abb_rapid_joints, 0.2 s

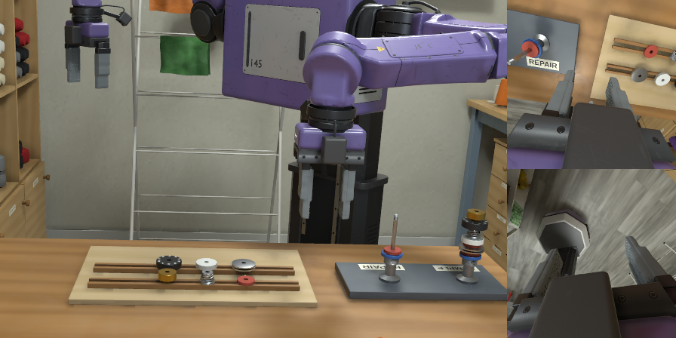R joints 170 -16 -24 131 41 -57 -25, 362 -340 219, 0 0 -100, 0 -100 0, 94. L joints 96 81 78 116 -59 -103 114, 432 362 118, -1 0 -100, 73 -68 -1, 48. Torso joints 760. Base. Camera 1221 926 420, -72 -65 -25, -68 73 5
T_ROB_R: MoveAbsJ [169.6,-16.3,-24.5,131.2,40.9,-56.8,-24.9], vmax, fine, tool0;
T_ROB_R: g_MoveTo 94.0;
T_ROB_L: MoveAbsJ [96.4,81.2,78.4,116.3,-59.3,-102.8,114.2], vmax, fine, tool0;
T_ROB_L: g_MoveTo 47.8;
Set_torso [760.3];
Set_base [0.0,0.0,0.0];

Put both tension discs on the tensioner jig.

T_ROB_R: MoveAbsJ [169.8,-16.4,-24.6,131.0,40.9,-57.5,-24.6], vmax, fine, tool0;
T_ROB_L: MoveAbsJ [92.8,69.1,78.2,109.8,-62.7,-97.1,117.2], vmax, fine, tool0;
Set_torso [757.7];
